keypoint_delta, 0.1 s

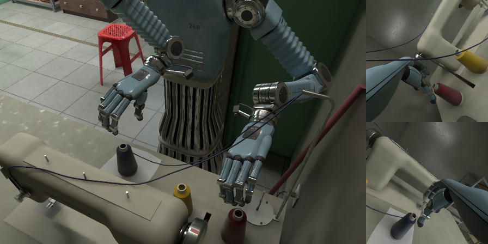R -151 504 544, -17 97 -16, -59 -24 -77, 83, tips 16 40 127, 25 139 128, 6 139 127, -11 140 123, -28 143 106. L 138 544 359, 12 92 -38, 60 24 76, 75, tips 16 -43 128, 25 -135 127, 6 -135 127, -11 -136 122, -28 -138 106. Camera 701, 0 68 73, 100 -1 0

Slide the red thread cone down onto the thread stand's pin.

R500500500503501503498498496t500498500i500500500m500501500r500500500l500499500 L507505482497499495498501505t500499500i500500500m500500500r500500500l500500500
